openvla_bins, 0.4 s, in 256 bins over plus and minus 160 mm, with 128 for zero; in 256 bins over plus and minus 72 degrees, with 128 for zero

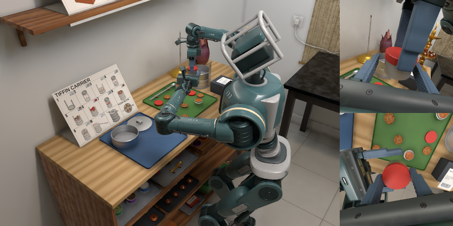R 123 -248 1701, 3 82 57, 18 -57 80, 53. L 122 -226 1723, 28 -56 78, 96 13 -25, 68. Base. Camera 1050, -3 -82 -57

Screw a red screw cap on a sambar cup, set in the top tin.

128 128 128 128 128 128 100 129 128 128 129 128 128 134 128 128 128
